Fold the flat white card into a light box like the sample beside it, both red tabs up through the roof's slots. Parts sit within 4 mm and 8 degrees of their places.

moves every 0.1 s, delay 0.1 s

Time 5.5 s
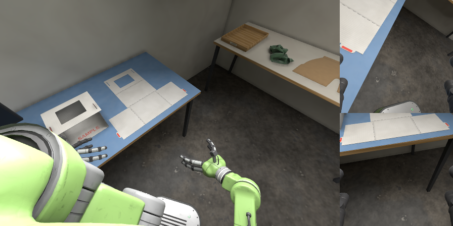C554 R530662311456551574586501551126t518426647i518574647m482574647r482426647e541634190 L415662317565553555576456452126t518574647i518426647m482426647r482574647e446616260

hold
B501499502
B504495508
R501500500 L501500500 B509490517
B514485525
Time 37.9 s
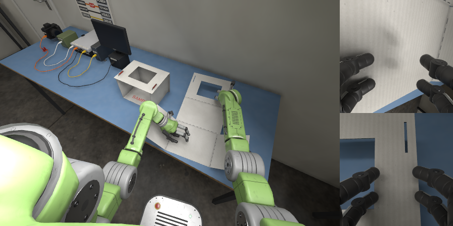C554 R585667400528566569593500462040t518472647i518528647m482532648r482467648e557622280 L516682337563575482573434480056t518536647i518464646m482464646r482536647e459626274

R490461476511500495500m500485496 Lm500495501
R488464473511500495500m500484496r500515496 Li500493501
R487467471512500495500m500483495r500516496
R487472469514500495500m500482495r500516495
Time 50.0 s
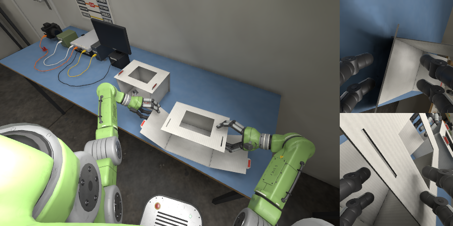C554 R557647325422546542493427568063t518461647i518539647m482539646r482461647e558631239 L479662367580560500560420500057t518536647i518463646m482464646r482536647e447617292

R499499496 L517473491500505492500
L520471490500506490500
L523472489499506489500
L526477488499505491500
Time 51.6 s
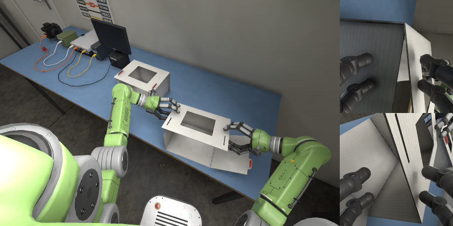C554 R565644320427551546482421559063t518461647i518539647m482538647r482461647e558630238 L505648356589544490543410496057t518536647i518464646m482464647r482537647e453616285

R540499493512499486500m500501500 Lr500498500
R541503494510499486500 L501500499
R541508495509498487500
R538519497506498488500 L500500499
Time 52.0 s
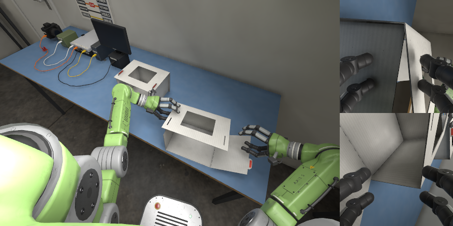C554 R583645318437556554465418544063t518461647i518539647m482539647r482461647e562630239 L505648356589544490543410496057t518536647i518464646m482464647r482537647e453616285

R533529499503499490500 Lr500497500
R521537501501499493500
R507537502500500495500
R490524505500500498500
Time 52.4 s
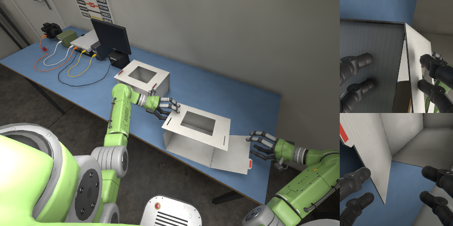C554 R595658318442561555454421539063t518461647i518539647m482539647r482461647e567633242 L505648356589544490543410496057t518536647i518464646m482464647r482537647e453616285

R477507509501500500500 Lr500497500
R475489508503499502500
R478475506505497505500
R479470506506495507500
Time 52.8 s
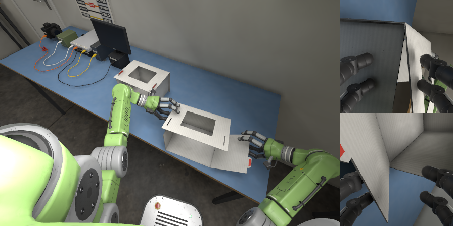C554 R587659321441558556454419536063t518461647i518539647m482539647r482461647e563636240 L505648356589544490543410496057t518536647i518464646m482464647r482536647e453616285

R478471507506495508500
R476473509506496507500
R473477510505496506500
R471482510503497504500
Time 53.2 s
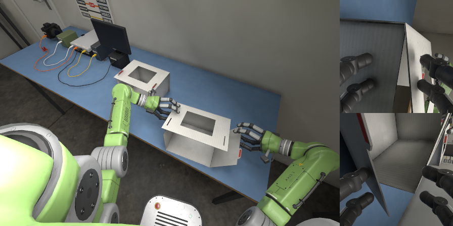C554 R576647325432547556461412527063t518461647i518539647m482539647r482461647e562634241 L505648356589544490543410496057t518536647i518464646m482464647r482536647e453616285

R471487510 Lr500497499
R475493509501500501500t500501500
R480498507
R486500505 Lr500497500
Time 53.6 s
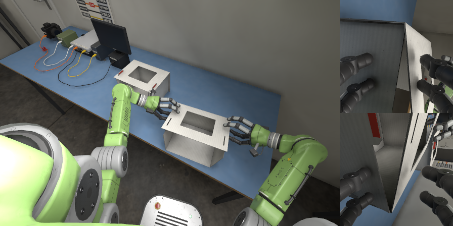C554 R565642330430545556462411524063t518461647i518539647m482539647r482461647e559634240 L505648356589544490543410496057t518536647i518464646m482464647r482536646e453616285

R491501503
R495500501
R498500499
hold
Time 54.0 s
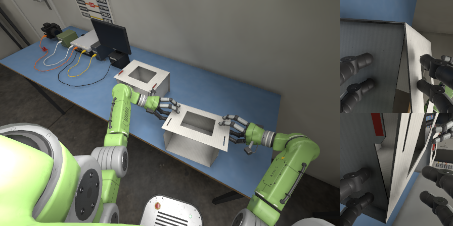C554 R561643331430544556462410524062t518461647i518539647m482539647r482461647e557635239 L505648356589544490543410496057t518536647i518464646m482464647r482536646e453616285

hold
R501499499 L500502499500500498500
R502499499 L501505499499500495500
R502500498 L501506499498500494500
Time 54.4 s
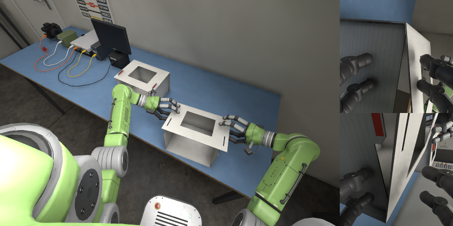C554 R562643331430544556463410524062t518461647i518539647m482539647r482461647e557635239 L505648356590542490541409496057t518536647i518464646m482464647r482536647e453616285

R501500498 L501505499498500495500r500498500
hold
R500499499 L500501499
hold
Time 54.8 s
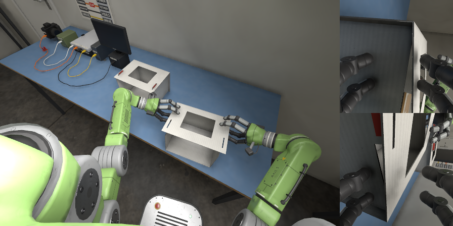C554 R562643331430544556463410524062t518461647i518539647m482539647r482461647e558635239 L505650355593536489536407498057t518536647i518464646m482464647r482536647e453617286

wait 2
R501500499 L500500499
L500502499
R500499499 L500503499
L500503499
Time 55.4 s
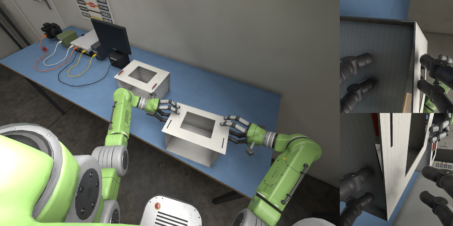C554 R563643331430544556463410524062t518461647i518539647m482539647r482461647e558635239 L505651355593536489536407498057t518536647i518464646m482464647r482536647e453617286

L500503499
L500503499
L500503499
L500503499
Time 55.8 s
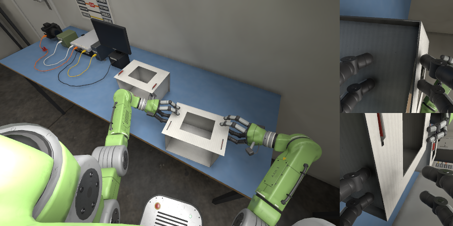C554 R563643331430544556463410524062t518461647i518539647m482539647r482461647e558635239 L505652355593536489536407498057t518536647i518464646m482464647r482536647e453618286

L500503499
L500502499
L500502499t500499500
hold
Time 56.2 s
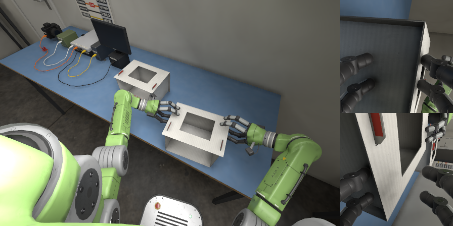C554 R563643331430544556463410524062t518461647i518539647m482539647r482461647e558635239 L505653355593536489536407498057t518537647i518464646m482464647r482536647e453618286

L500500499t500498500
L500498499
L500496499r500497500
Rt500499500 L500496499t500498500
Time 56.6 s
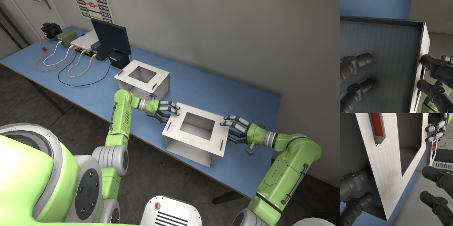C554 R563643331430544556463410524062t518461647i518539647m482539647r482461647e558635239 L505653355593536489536407498057t518536647i518464646m482464647r482536647e453618286

Lt500499500r500499500
Lr500501500
Lt500501500r500502500
Rt500497500i500503500m500503500r500497500 Lt500503500i500498500m500498500r500504500
R502499498t500492500i500508500m500509500r500491500 L498498500t500508500i500493500m500492500r500509500
R504498497t500487500i500514500m500514500r500486500 L495496501t500513500i500487500m500487500r500514500
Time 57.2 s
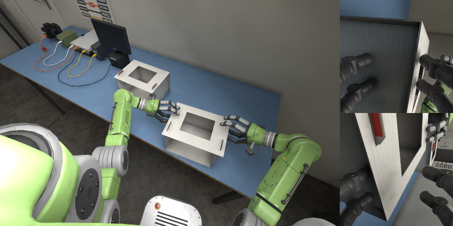C554 R563643331430544556463410524064t518460647i518540647m482539647r482461647e558635239 L505652355592536489536407498057t518536647i518463646m482464647r482536647e453618286

R511496495t500484500i500516500m500516500r500483500 L489491504500499501500t500517500i500483500m500483500r500517500
R518494492499501499500t500489500 L483487506500498502500t500513500i500486500m500486500r500514500
R523493491497505498500 L479485509500496505500
R525493492496508496500 L478484511500492508500
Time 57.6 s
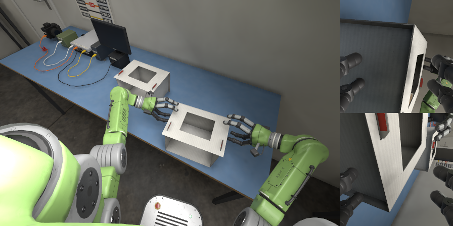C554 R567641329430545556462411525096t518444647i518556647m482555647r482444647e559634240 L501649357592538490538407499090t518553647i518447647m482448647r482552647e452616287

R526494492494511494500 L478484511500489511500i500499500
R526495493493513493500 L479484511500487513500
R526496494492514493500 L480485511500487513500
R525496495492513493500 L481486511500488513500
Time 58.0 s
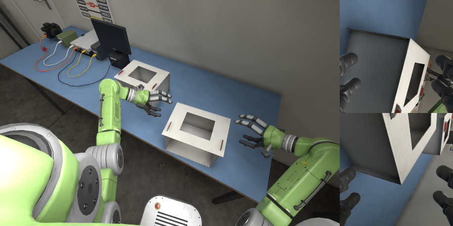C554 R579639326443555562461416538099t518442647i518557647m482557647r482442647e560632239 L491643363586551504551414506095t518555647i518444647m482444647r482556647e450612284

R518497496494510494500 L486489509500490510500
R511498497497507496500 L491492506501493506500
R505499498 L495496502501497503500
hold
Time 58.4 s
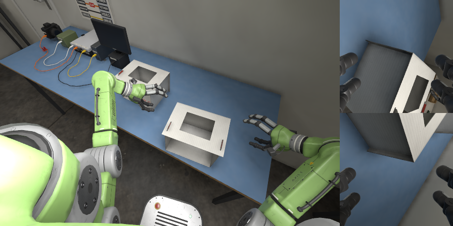C554 R588638324458564564461423551099t518442647i518557647m482557647r482442647e561631239 L485639368576563516561422514095t518556647i518444647m482444647r482556647e450610282

R500500499
R500500499
hold
hold
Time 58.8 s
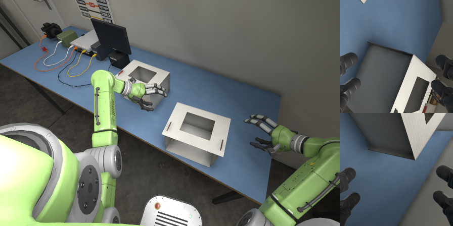C554 R588638324459564564461423551099t518442647i518557647m482557647r482442647e561631239 L484638368575564517562423514095t518556647i518444647m482444647r482556647e450610282

hold
hold
hold
hold
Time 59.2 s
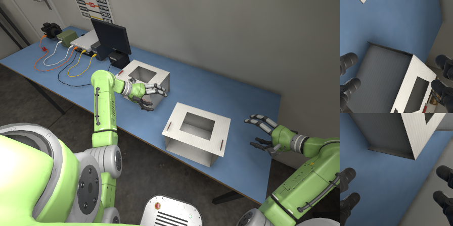C554 R588638324459564564461423551099t518442647i518557647m482557647r482442647e561631239 L484638368575564517562423514095t518556647i518444647m482444647r482556647e450610282

done
